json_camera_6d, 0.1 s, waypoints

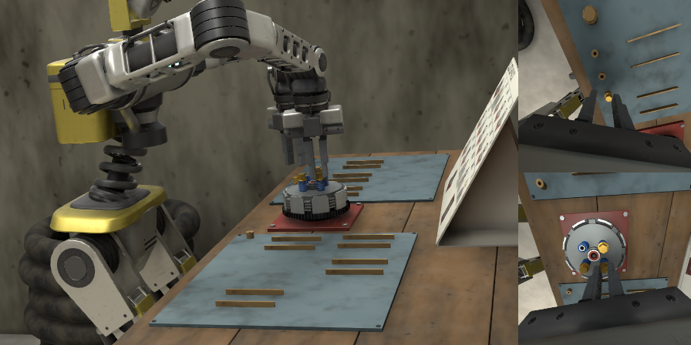R 115 -3 1658, 12 96 23, 99 -9 -14, 12. L 82 -29 1949, 10 97 22, 68 9 -72, 28. Base. Camera 471, -10 -97 -22
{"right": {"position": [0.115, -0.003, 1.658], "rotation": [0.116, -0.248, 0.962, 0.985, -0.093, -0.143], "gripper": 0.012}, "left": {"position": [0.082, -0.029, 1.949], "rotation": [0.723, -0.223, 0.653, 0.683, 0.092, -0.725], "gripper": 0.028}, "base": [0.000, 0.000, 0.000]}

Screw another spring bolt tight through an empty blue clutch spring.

{"right": {"position": [0.115, -0.003, 1.658], "rotation": [0.110, -0.248, 0.962, 0.986, -0.094, -0.137], "gripper": 0.021}, "left": {"position": [0.083, -0.028, 1.948], "rotation": [0.727, -0.224, 0.649, 0.679, 0.093, -0.728], "gripper": 0.028}, "base": [0.000, 0.000, 0.000]}
